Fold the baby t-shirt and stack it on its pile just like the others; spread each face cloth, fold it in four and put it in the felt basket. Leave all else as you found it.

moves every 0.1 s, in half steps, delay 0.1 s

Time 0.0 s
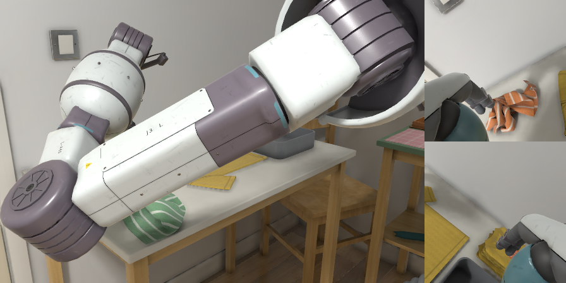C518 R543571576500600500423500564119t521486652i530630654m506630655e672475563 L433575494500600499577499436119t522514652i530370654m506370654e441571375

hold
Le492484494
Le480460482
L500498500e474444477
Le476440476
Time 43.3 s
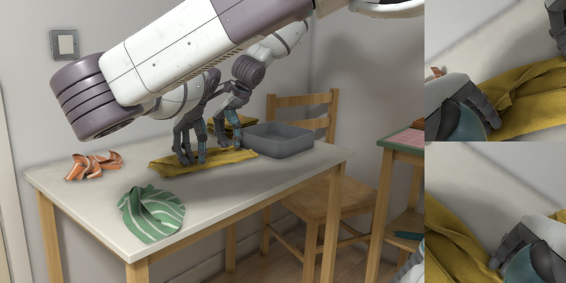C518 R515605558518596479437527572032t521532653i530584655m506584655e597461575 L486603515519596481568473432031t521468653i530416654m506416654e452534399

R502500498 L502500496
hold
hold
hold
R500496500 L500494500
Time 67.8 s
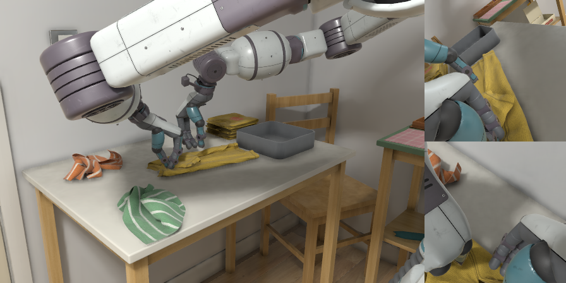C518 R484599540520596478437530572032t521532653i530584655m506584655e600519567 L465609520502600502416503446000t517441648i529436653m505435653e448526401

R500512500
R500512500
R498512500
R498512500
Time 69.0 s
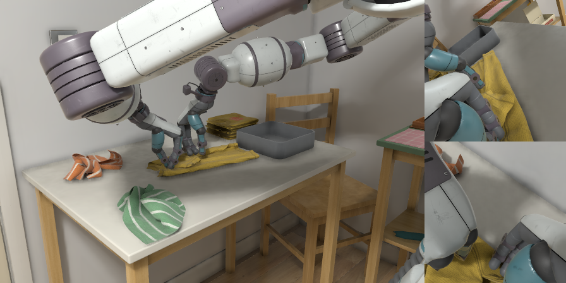C518 R486604540520596478436530571032t521532653i530584655m506584655e601522567 L465609520502600502416503446000t517441648i529436653m505435653e448526401

R512502504
R512502504e508492506
R510500504
R510500504
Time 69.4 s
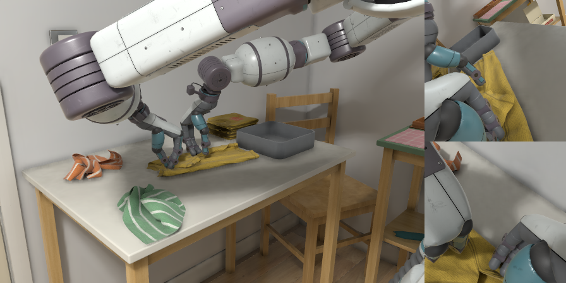C518 R489605541520596478436529571032t521532653i530584655m506584655e604521568 L465609520502600502416503445000t517441648i529436653m505435653e448526401

R510502502
R510502504
R510502504
R512500504
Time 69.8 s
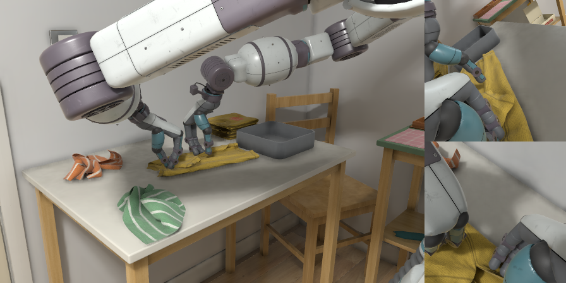C518 R491605541520596478436529571032t521532653i530584655m506584655e606520568 L465609520502600502416503445000t517441648i529436653m505435653e448526401

R512502504
R510500504
R510502502
R510502502
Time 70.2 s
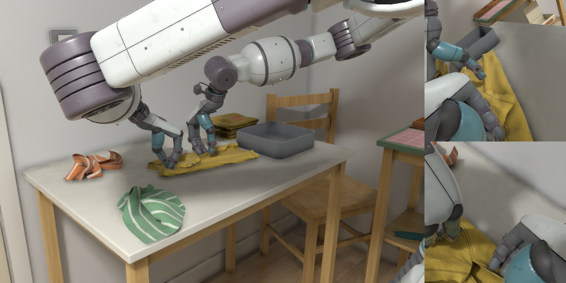C518 R493605542520596478436529571032t521532653i530584655m506584655e608520569 L465609520502600502416503445000t517441648i529436653m505435653e448526401

R512502504
R512500506
R510502506
R510502504
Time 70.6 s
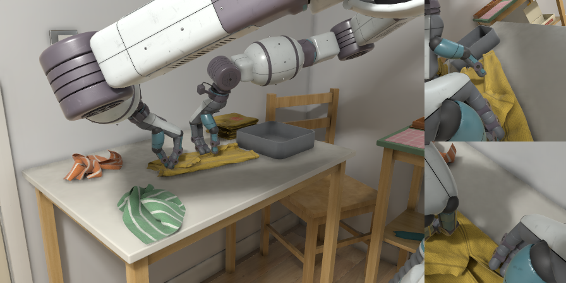C518 R496605543520596478436529571032t521532653i530584655m506584655e611520569 L465609520502600502416503445000t517441648i529436653m505435653e448526401

R510502502
R510500504
R510500504
R512500506
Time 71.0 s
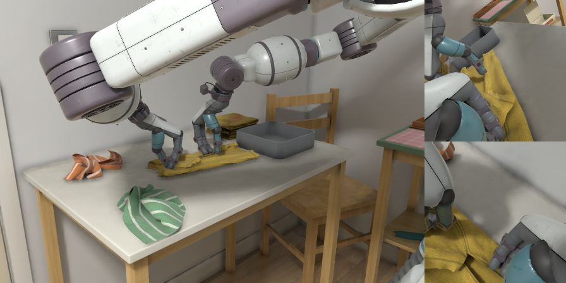C518 R498605543520596478436529571032t521532653i530584655m506584655e613519569 L465609520502600502416503445000t517441648i529436653m505435653e448526401

R512502504
R510502504
R510502504
R510502506
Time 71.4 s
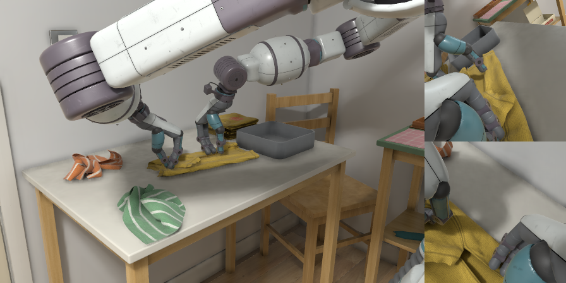C518 R501605544520596478436530571032t521532653i530584655m506584655e616519570 L465609520502600502416503445000t517441648i529436653m505435653e448526401

R510500506
R510500506
R510500504
R510502504
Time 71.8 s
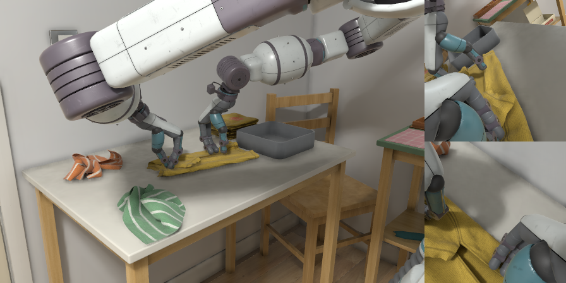C518 R503605545520596478436530571032t521532653i530584655m506584655e618519570 L465609520502600502416503445000t517441648i529436653m505435653e448526401

R510502504
R510502506
R510500506
R510500506e508490504
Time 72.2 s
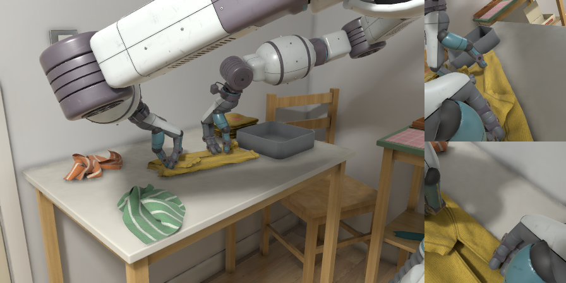C518 R505605546520596478436530571032t521532653i530584655m506584655e620518570 L465609520502600502416503445000t517441648i529436653m505435653e448526401

R510502504
R510500506
R510502504
R510500504
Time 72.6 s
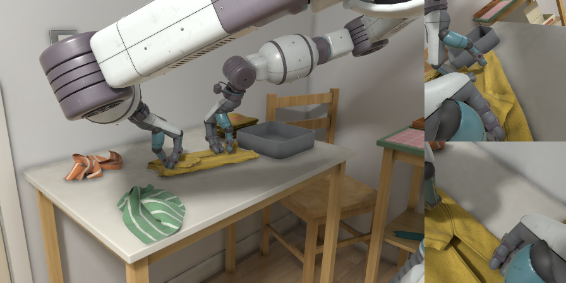C518 R507605547520596478436530571032t521532653i530584655m506584655e623517571 L465609520502600502416503445000t517441648i529436653m505435653e448526401

R510502504
R510500506
R510502506
R510500506
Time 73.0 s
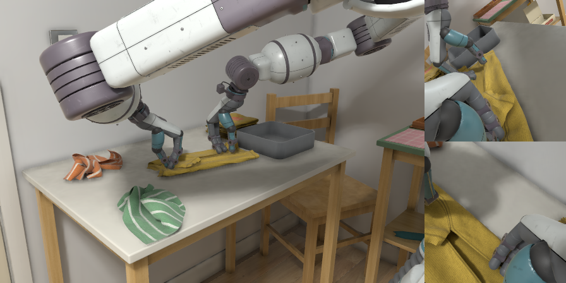C518 R510605548520596478436530571032t521532653i530584655m506584655e625516571 L465609520502600502416503445000t517441648i529436653m505435653e448526401

R510502506
R510500506
R510502506
R510500506
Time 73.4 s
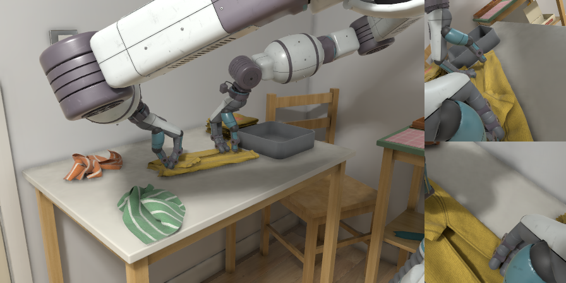C518 R512605549520596478436530571032t521532653i530584655m506584655e627516571 L465609520502600502416503445000t517441648i529436653m505435653e448526401

R510502506
R510502506
R510502504
R510500504
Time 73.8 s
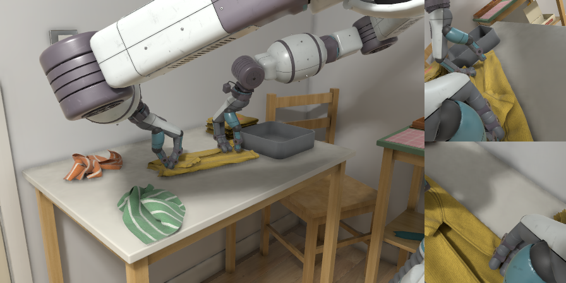C518 R514605550520596478436530571032t521532653i530584655m506584655e630515571 L465609520502600502416503445000t517441648i529436653m505435653e448526401

R510500504
R512500506
R512502506
R510502506
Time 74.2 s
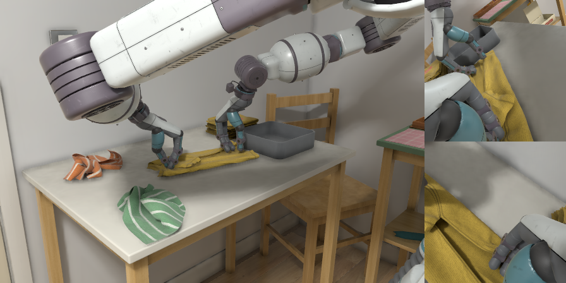C518 R517605551520596478436530571032t521532653i530584655m506584655e632514571 L465609520502600502416503445000t517441648i529436653m505435653e448526401

R510502504
R510500504
R510500506
R510500506
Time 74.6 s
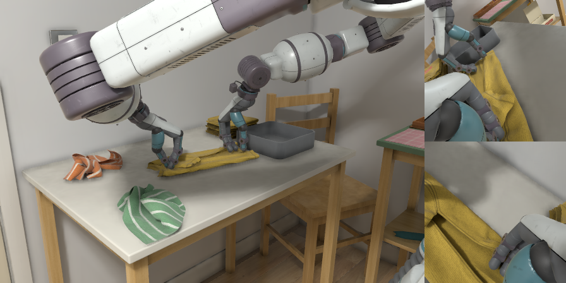C518 R519605551520596478436530571032t521532653i530584655m506584655e634514571 L465609520502600502416503445000t517441648i529436653m505435653e448526401

R510500506
R510500504
R510500504
R510502504
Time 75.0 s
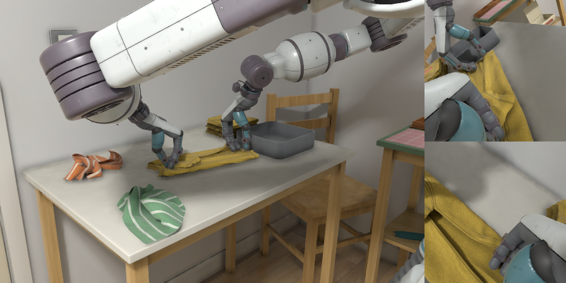C518 R522605552520596478436530571032t521532653i530584655m506584655e637513571 L465609520502600502416503445000t517441648i529436653m505435653e448526401

R510502506
R508500504
R506500504
hold
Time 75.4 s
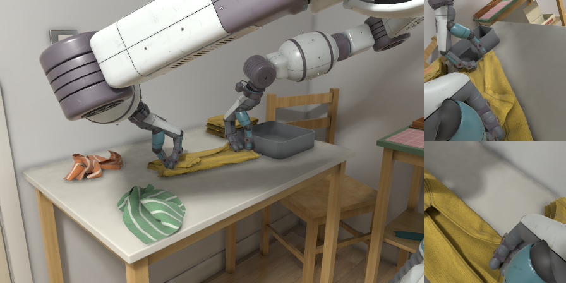C518 R523605553520596478436530571032t521532653i530584655m506584655e639512571 L465609520502600502416503445000t517441648i529436653m505435653e448526401

hold
R500500500
R500494500e496490504
R498486500
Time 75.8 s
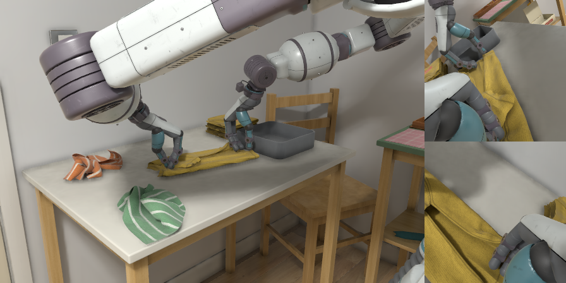C518 R524604553520595478436530571032t521532653i530584655m506584655e639512571 L465609520502600502416503445000t517441648i529436653m505435653e448526401

R496476502
R496470500
R496464500
R496466500
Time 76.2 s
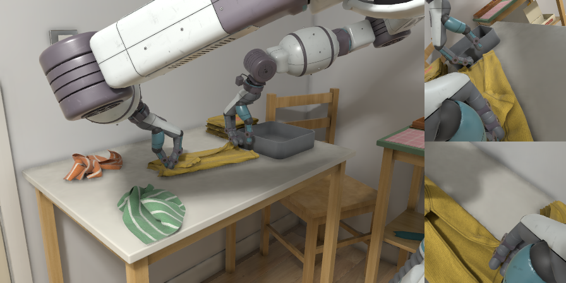C518 R523598553520596478436529571032t521532653i530584655m506584655e639509572 L465609520502600502416503445000t517441648i529436653m505435653e448526401

R494472502
R494482504
R490492508
R486498514
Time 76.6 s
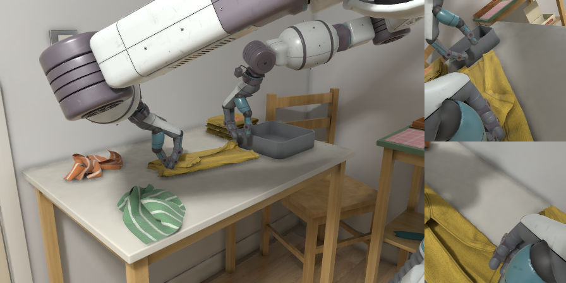C518 R522594554520596478436530571032t521532653i530584655m506584655e639508572 L465609520502600502416503445000t517441648i529436653m505435653e448526401

R478500522
R473500529
R469502533
R467502537e470498503
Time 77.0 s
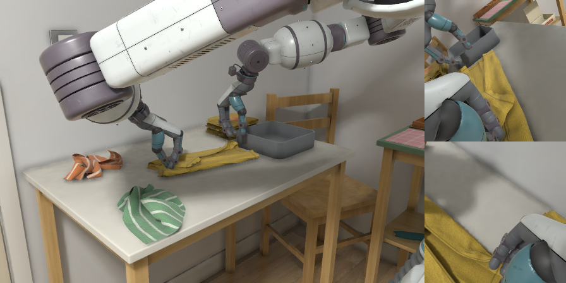C518 R516594559520595478436530571032t521532653i530584655m506584655e635509573 L465609520502600502416503445000t517441648i529436653m505435653e448526401

R467502537e470496503
R469500533
R474504524 Lm501510495
R480502520
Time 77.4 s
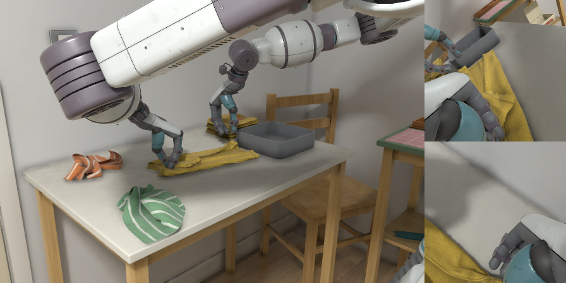C518 R510594566520595478436530571032t521532653i530584655m506584655e629509573 L465609520502600502416503445000t517441648i529436653m505435653e449526401

R486508514
R490514510
R492526506
R494532506
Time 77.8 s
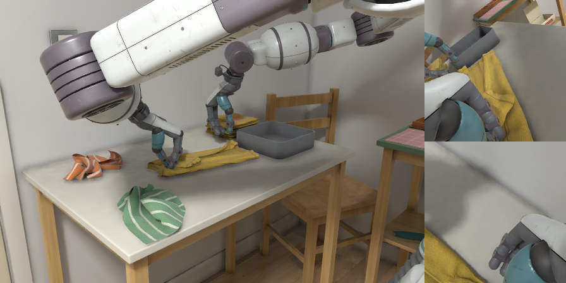C518 R508597568520595478436530571032t521532653i530584655m506584655e626510573 L465609520502600502416503446000t517441648i529436653m505435653e449526401

R496536504
R496534502
R496528502
R498518502
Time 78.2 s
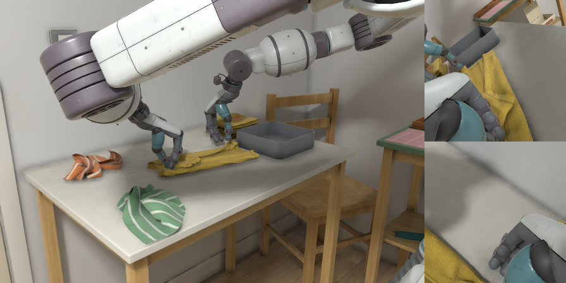C518 R507604569520595478436530571032t521532653i530584655m506584655e625513572 L465609520502600502416503446000t517441648i529436653m505435653e448526401

R500510500
R504504496
R506500492
R510500490
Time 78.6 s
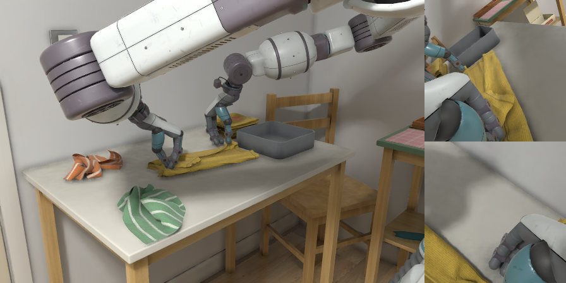C518 R508605568520596478436530571032t521532653i530584655m506584655e626514572 L465609520502600502416503446000t517441648i529436653m505435653e448526401

R512500488e508492502
R514500486
R514500486
R516502484
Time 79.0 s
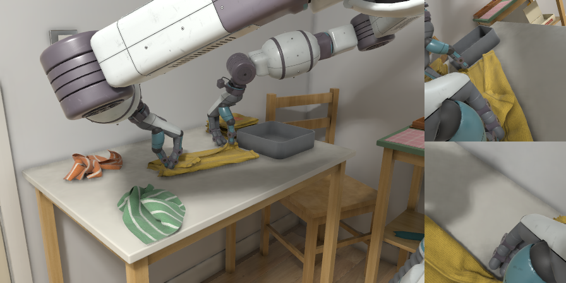C518 R510605565520596478436529571032t521532653i530584655m506584655e628513572 L465609520502600502416503446000t517441648i529436653m505435653e449526401

R516500484
R516498482
R516500484
R514500486
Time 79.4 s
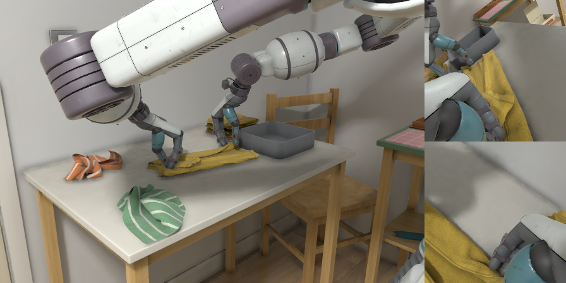C518 R514604561520596478436529571032t521532653i530584655m506584655e631513572 L465609520502600502416503446000t517441648i529436653m505435653e449526401

R514500486
R514500486
R514502484
R514502484
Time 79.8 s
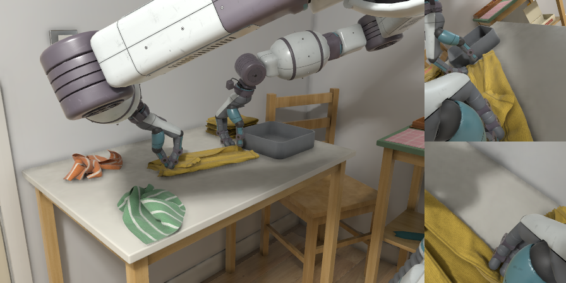C518 R517604558519596478436529571032t521532653i530584655m506584655e634513571 L465609520502600502416503446000t517441648i529436653m505435653e449526401

R514502484
R514502484
R514502484
R514500486e506494502
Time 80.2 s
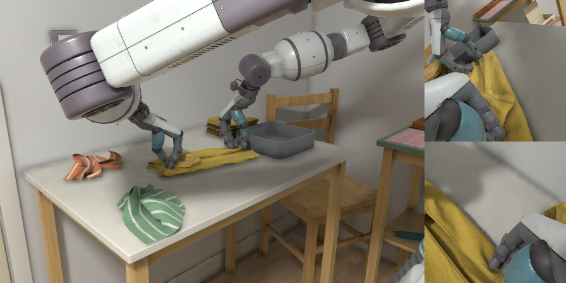C518 R520604554520596478436529571032t521532653i530584655m506584655e636513571 L465609520502600502416503446000t517441648i529436653m505435653e449526401

R512500488
R508500490
R506502492
R504502496
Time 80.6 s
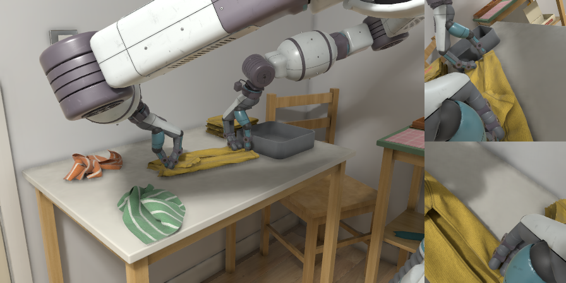C518 R522604552520596478436529571032t521532653i530584655m506584655e637512571 L465609520502600502416503446000t517441648i529436653m505435653e448526401

R502502498
hold
hold
R500494500 L500506498
R500488502502498500500 L500500498
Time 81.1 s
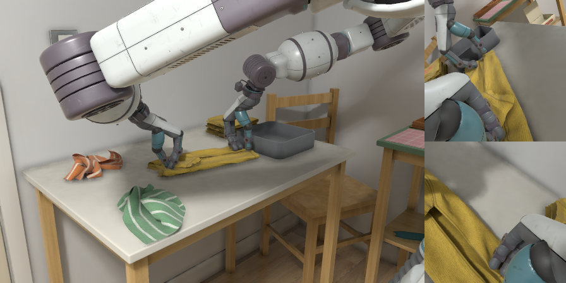C518 R523604552520596478436530571032t521532653i530584655m506584655e638512571 L465609520502600502416503446000t517441648i529436653m505435653e448526401

R500478502502496502500 L500494498t507484493i500514493m501506497
R502470502502494504500 L500490500t505500501i501503499m501500500
R504462502504492504500 L500486500t505513504i501494501m501495501
R504460502504492504500 L502488500t504512504i501494501m501496501
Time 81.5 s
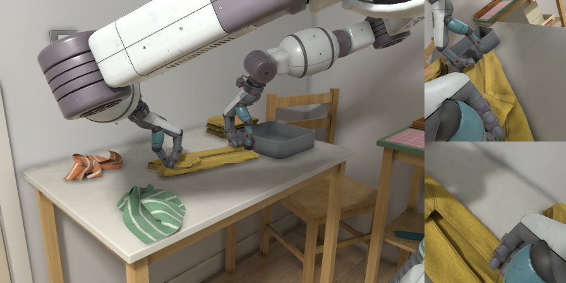C518 R523599552519596480433527570032t521532653i530584655m506584655e641509572 L465607519502600501416503446000t517442649i529435653m505434653e448525401

R504458502504490504500 L500492500t504515504i500492501m500493501
R504460504504490504500 L498496498502500498500t502507502i500497501m500497501
R504464504504490504500e518474504 L498498498502500496500t500506501i500495501m500495501
R506468504504490504500 L498500496502500496500t500502500i500498500m500498500
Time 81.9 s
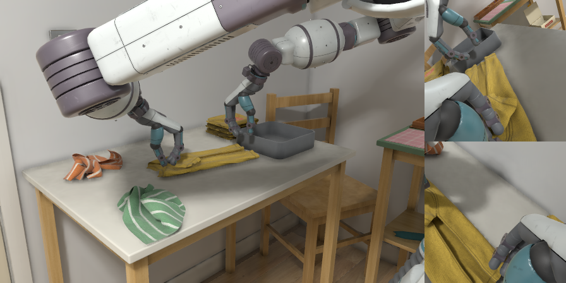C518 R524590553517597485428522566032t521532653i530584655m506584655e644505572 L465606519503600502416504446008t521456653i530428655m505428655e448525400

R508472508504488506500 L496498498504500496500t500505500i500495500m500495500
R510476510504486506500 L494500496504500494500t500501500i500499500m500500499
R516478516504486506500 L494500496504500492500t500504500i500497500m500497500
R518476520504484506500 L494498496504500494500t500502500i500499500m500499500
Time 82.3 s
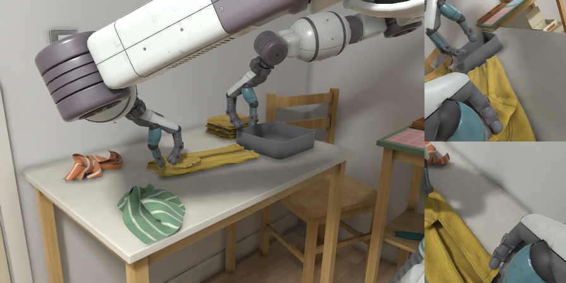C518 R525584555514599490421517559032t521532653i530584655m506584655e650501572 L464605519507600504416508446015t521460653i530424655m506424654e448527398

R524478526504482506500 L496500496504500494500t500505500i500495500m500495500
R527478529502482506500 L496500496t500501500i500499500m500499500
R529478531502482506500 L498502496502500496500t500504500i500496500m500496500
R531478533502480506500 Lt500506500i500494500m500494500
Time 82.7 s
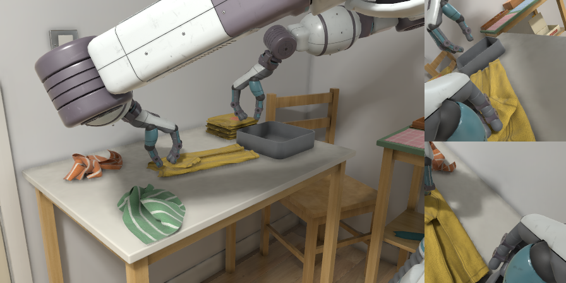C518 R530579561511599494414512549032t521532653i530584655m506584655e660495570 L463605518511599507417513446021t521463653i530421655m506421654e449528397

R531480535504480506500
R531480535502482508500
R531482533502482508500 L500502500i500499500
R531482533502482506500 L500504500
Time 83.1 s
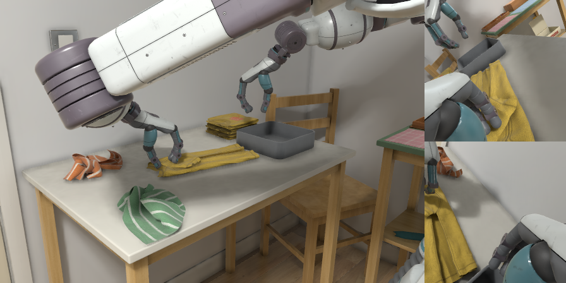C518 R537575568506600498407506536032t521532653i530584655m506584655e671490567 L463605518512599507417514446033t521469653i530415655m505415654e449528397

R527484531502482506500 L500506500
R525488530500484506500
R520492526500488504500 L500504500
R518492520500490502500 L500504500
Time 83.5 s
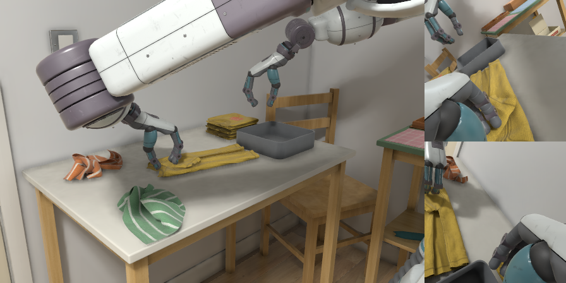C518 R542572575502600500403502524032t521532653i530584655m506584655e677486564 L463606518512599507417514446033t521469653i530415655m505415654e449529397

R512494514500494502500 L500504500
R508496510500496502500
hold
hold
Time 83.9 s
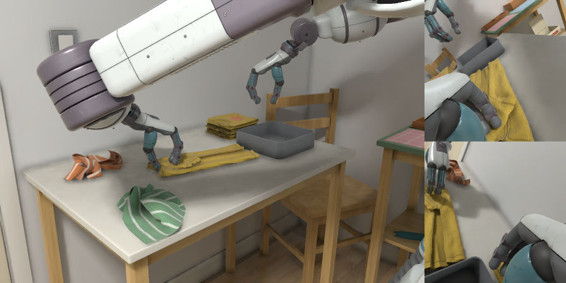C518 R544570578500600500402500520032t521532653i530584655m506584655e679485563 L463606518512599507417514446033t521469653i530415655m505415654e449529397

hold
L500506502
L500512504
L502516504
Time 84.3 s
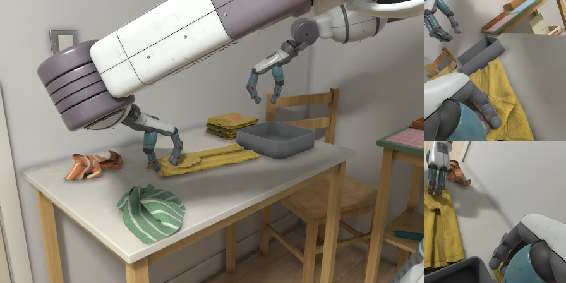C518 R544570577500600500402500520032t521532653i530584655m506584655e679485563 L463608518512599507417514446033t521469653i530415655m505415654e450530398

L502518504500498500500
L502518504
L502514502
L502512500
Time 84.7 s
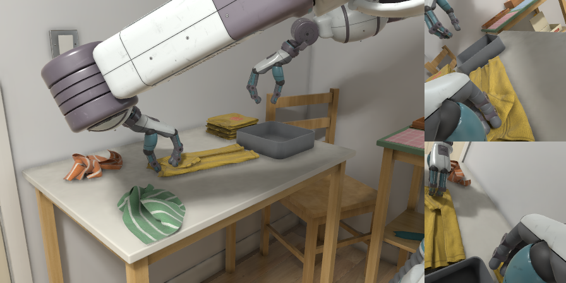C518 R545570577500600500402500520032t521532653i530584655m506584655e679485563 L463608519511599507417513445033t522469653i530415655m505415654e450530399

L500510500
L500508500
Lt499500501
L502506502
hold
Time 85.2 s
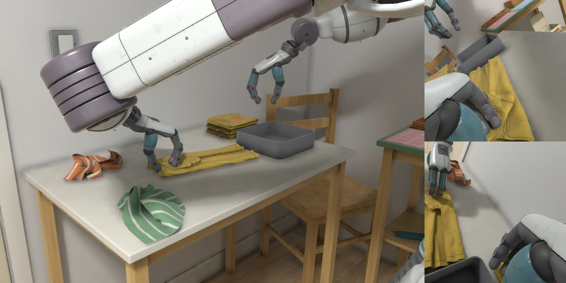C518 R544570577500600500402500520032t521532653i530584655m506584655e679485563 L463608519511599507417513445033t522469654i530415655m505415654e450530398

Lt499501500
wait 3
L500508500t498500500
Lt499498500i500502500
L502508502t500494499i500505499m500502500
Lt500490498i500507498m500503499
Lt501489498i500507498m500504499
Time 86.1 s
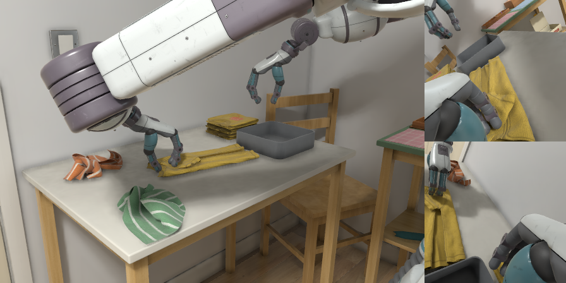C518 R544570577500600500402500520032t521532653i530584655m506584655e679485563 L463608519511599507417513445026t522464652i530420654m506417654e450530398

Lt501490498i500506499m500504499
L502504500
L502504500t500498500i500502500
L502506500t499502501i500500501
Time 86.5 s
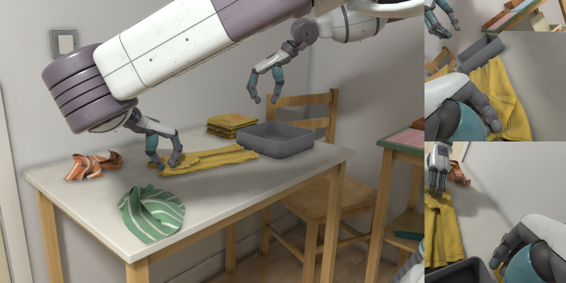C518 R544570578500600500402500520032t521532653i530584655m506584655e679485563 L463609519512599508417514446012t523455651i530425653m506420653e450531399

Lt499504501i500499501m500501501
L502506500t499504501
L500508500
Lt499504501
L500508500t499505501i500498500
L502508500t499506502i500497501
